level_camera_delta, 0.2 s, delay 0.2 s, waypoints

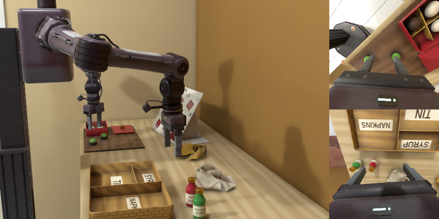R 22 386 1236, 0 100 0, -28 0 96, 110. L -374 482 1946, 0 100 0, 54 0 84, 58. Base. Camera 573, 0 20 98, 100 1 0

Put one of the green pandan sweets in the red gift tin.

R500500500500500500500 L502514432500500500500
